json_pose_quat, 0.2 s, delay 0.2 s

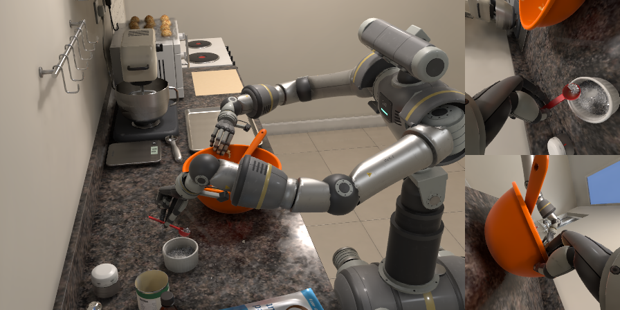R 634 -161 1018, 44 56 -71, -10 81 57, 0, tips 13 30 104, 17 41 105, 4 43 105, -11 47 102, -24 39 91. L 812 212 1032, 50 24 -83, -25 96 13, 7, tips 13 -29 105, 20 -48 106, 6 -49 105, -8 -36 47, -18 -35 43. Camera 766 1288 1769, -10 -88 -46, -99 13 -3
{"right": {"position": [0.634, -0.161, 1.018], "rotation": [0.229, 0.019, 0.924, 0.305], "gripper": 0.000, "thumb": [0.013, 0.030, 0.104], "index": [0.017, 0.041, 0.105], "middle": [0.004, 0.043, 0.105], "ring": [-0.011, 0.047, 0.102], "little": [-0.024, 0.039, 0.091]}, "left": {"position": [0.812, 0.212, 1.032], "rotation": [0.271, -0.104, 0.952, 0.096], "gripper": 0.007, "thumb": [0.013, -0.029, 0.105], "index": [0.020, -0.048, 0.106], "middle": [0.006, -0.049, 0.105], "ring": [-0.008, -0.036, 0.047], "little": [-0.018, -0.035, 0.043]}}

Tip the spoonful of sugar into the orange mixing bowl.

{"right": {"rotation": [0.229, 0.020, 0.924, 0.306], "thumb": [0.015, 0.040, 0.101], "index": [0.017, 0.037, 0.103], "middle": [0.004, 0.038, 0.103], "ring": [-0.010, 0.044, 0.101], "little": [-0.023, 0.039, 0.091]}, "left": {"position": [0.788, 0.170, 1.100], "rotation": [0.300, -0.009, 0.945, 0.127], "gripper": 0.000, "thumb": [0.015, -0.042, 0.101], "index": [0.019, -0.041, 0.103], "middle": [0.005, -0.044, 0.103]}}
